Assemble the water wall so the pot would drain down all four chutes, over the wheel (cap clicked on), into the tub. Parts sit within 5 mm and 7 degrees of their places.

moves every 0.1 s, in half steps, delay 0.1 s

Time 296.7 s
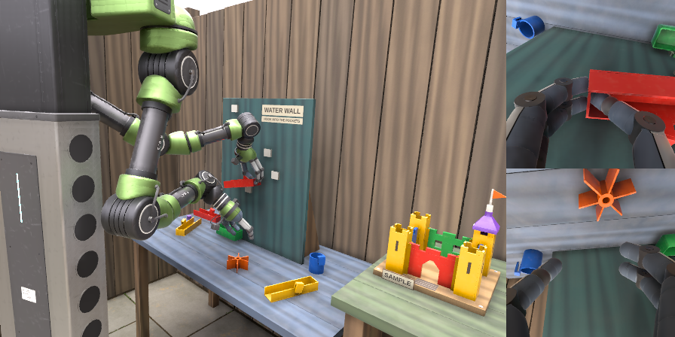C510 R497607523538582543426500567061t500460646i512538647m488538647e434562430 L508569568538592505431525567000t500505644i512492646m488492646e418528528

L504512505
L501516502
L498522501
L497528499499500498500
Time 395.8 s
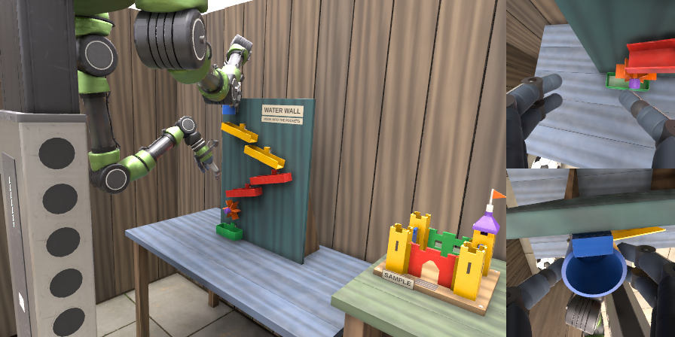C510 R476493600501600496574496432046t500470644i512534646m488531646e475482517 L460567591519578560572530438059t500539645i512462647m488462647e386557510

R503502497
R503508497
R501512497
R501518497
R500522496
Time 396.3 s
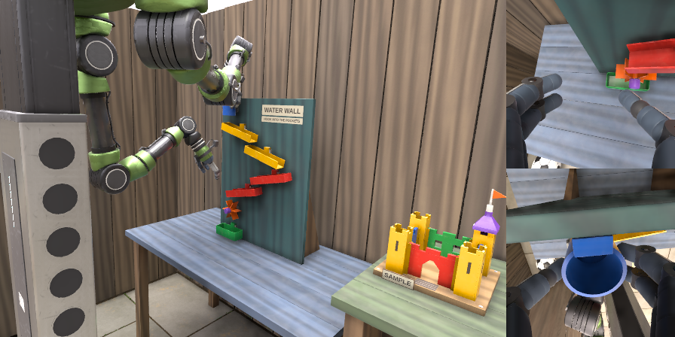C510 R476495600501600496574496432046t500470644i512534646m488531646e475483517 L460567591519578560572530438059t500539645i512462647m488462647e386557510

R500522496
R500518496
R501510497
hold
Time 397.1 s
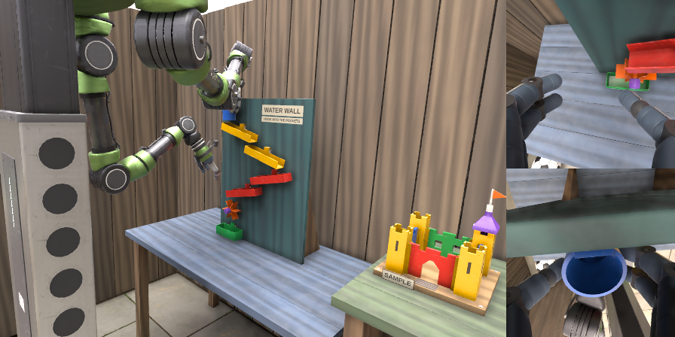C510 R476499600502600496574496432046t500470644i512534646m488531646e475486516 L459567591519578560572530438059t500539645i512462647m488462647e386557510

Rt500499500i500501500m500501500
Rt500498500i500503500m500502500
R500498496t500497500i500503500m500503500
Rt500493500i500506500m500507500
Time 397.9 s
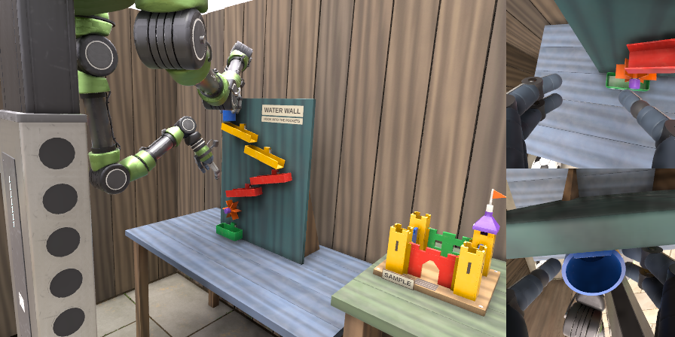C510 R476499600501600496574496432065t500459645i512541647m488541646e475487516 L460567591519578560572530438059t500539645i512462647m488462647e386557510

R508444483505502502500
R518436472511502504500
R535446453518504505500
R550462437524502504500
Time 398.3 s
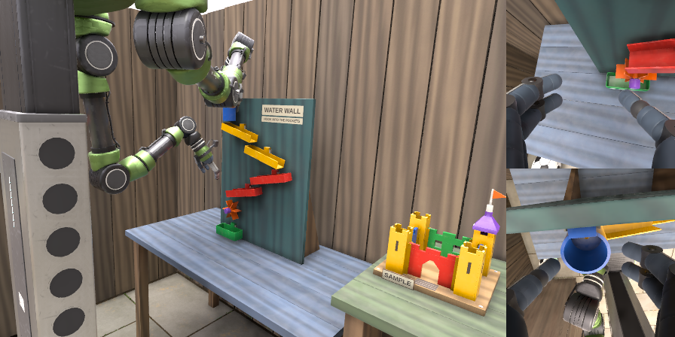C510 R478490597500600500573500432065t500459645i512541647m488541646e476484517 L459567591519578560572530438059t500539645i512462647m488462647e386557510

R558484420528502504500
R564500409528502503500
R566516399529502500500
R569528391527502496500
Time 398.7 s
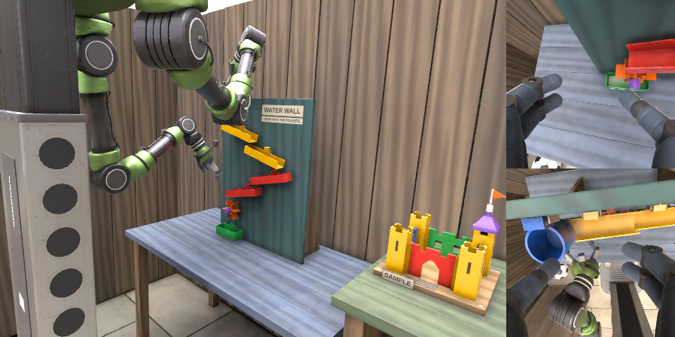C510 R488487584498598518572513432065t500459645i512541647m488541646e484498510 L460567591519578560572530438059t500539645i512462647m488462647e386557510

R572542388526502490500
R573554387523502487500
R578568393521504484500
R582578401518506481500
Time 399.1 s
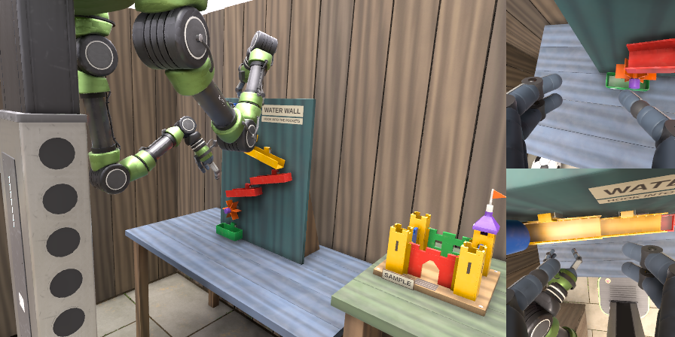C510 R500495566505594533572520434065t500459645i512541647m488541646e491517497 L460567591519578560572530438059t500539645i512462647m488462647e386557510

R585584408512506479500
R588586413508506479500
R591586416505508478500
R591586416503508479500
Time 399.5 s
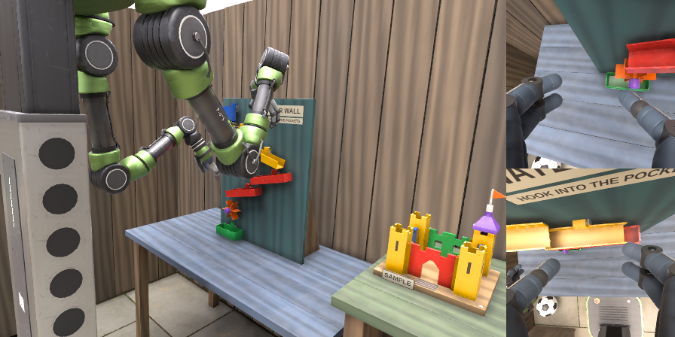C510 R516510550517590541572517432065t500459645i512541647m488541646e493534479 L460567591519578560572530438059t500539645i512462647m488462647e386557510

R590584412502508479500
R588580409501508482500
R585576403500508485500
R582572401500508485500
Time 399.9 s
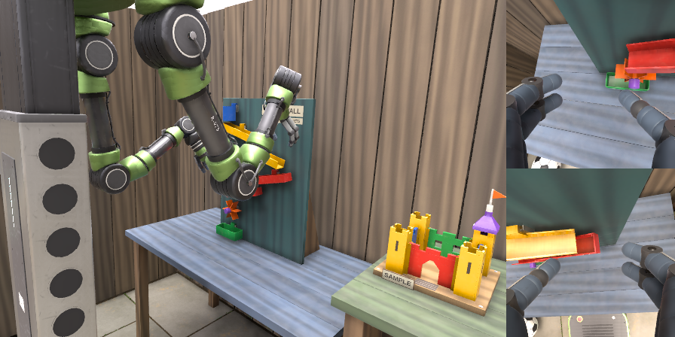C510 R532524534530586541570509429065t500459645i512541647m488541646e492545462 L460567591519578560572530438059t500539645i512462647m488462647e386557510

R578568402500506487500
R573564409499506487500
R563556422499506489500
R554550435500506491500
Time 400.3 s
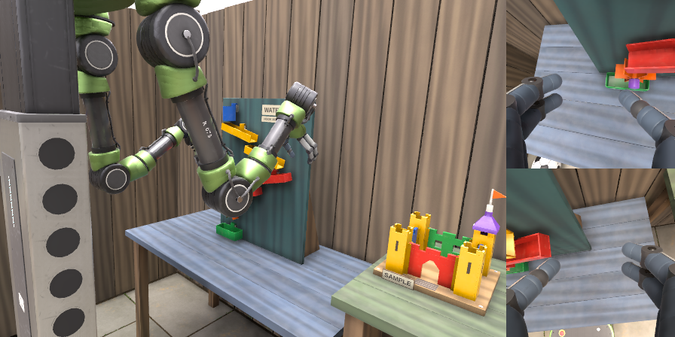C510 R546536517538584540568504427065t500459645i512541647m488541646e488551448 L460567591519578560572530438059t500539645i512462647m488462647e386557510

R541540450498506492500
R531530462499504494500
R518516476
hold
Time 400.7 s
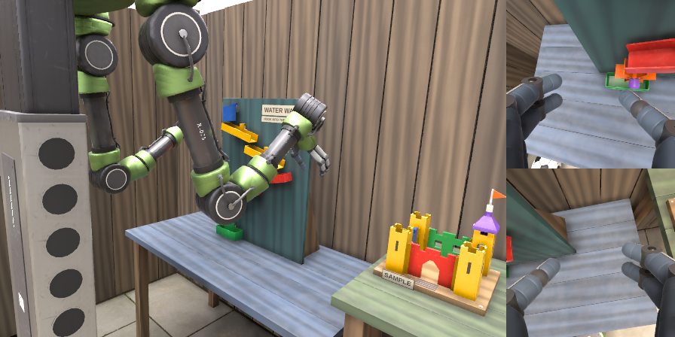C510 R554543509543582538566501425065t500459645i512541647m488541646e485553441 L460567591519578560572530438059t500539645i512462647m488462647e386557510

hold
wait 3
R496498502
hold
R496498502
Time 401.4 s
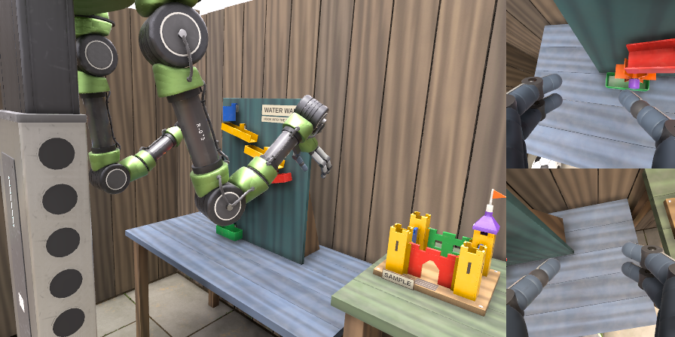C510 R554544508543582538566501425065t500459645i512541647m488541646e484553440 L460567591519578560572530438059t500539645i512462647m488462647e386557510

hold
hold
hold
hold
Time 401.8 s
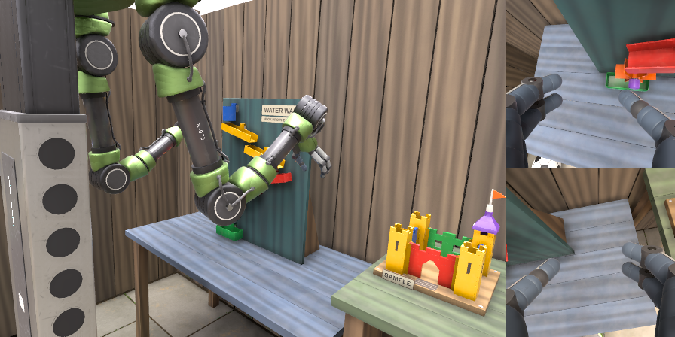C510 R554544508543582538566501425065t500459645i512541647m488541646e484553441 L460567591519578560572530438059t500539645i512462647m488462647e386557510

hold
hold
hold
hold
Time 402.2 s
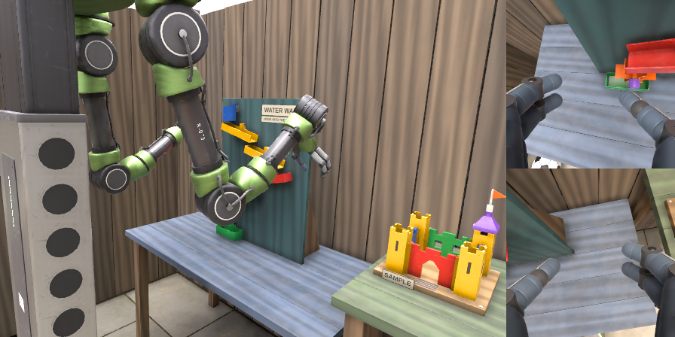C510 R554544508543582538566501425065t500459645i512541647m488541646e484553441 L460567591519578560572530438059t500539645i512462647m488462647e386557510

done
